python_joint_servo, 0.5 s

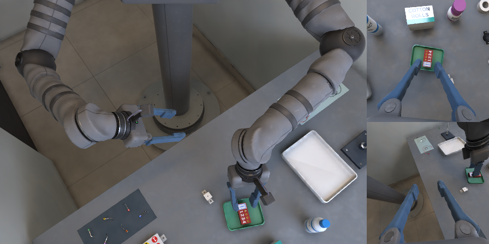R joints 55 25 -48 91 -113 105 -89, 495 17 988, -28 71 -65, 93 36 -1, 56. L joints 77 36 -92 84 -145 81 -137, 681 223 846, 39 7 -92, 19 -98 1, 37. Camera 804 51 1714, -40 -1 -92, -1 100 -1
right.servo_j([0.967, 0.429, -0.838, 1.581, -1.972, 1.830, -1.550])
right.gripper.move(0.056)
left.servo_j([1.338, 0.628, -1.605, 1.464, -2.523, 1.408, -2.385])
left.gripper.move(0.037)

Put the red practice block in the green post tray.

left.servo_j([1.463, 0.704, -1.610, 1.681, -2.518, 1.576, -2.362])
left.gripper.move(0.061)
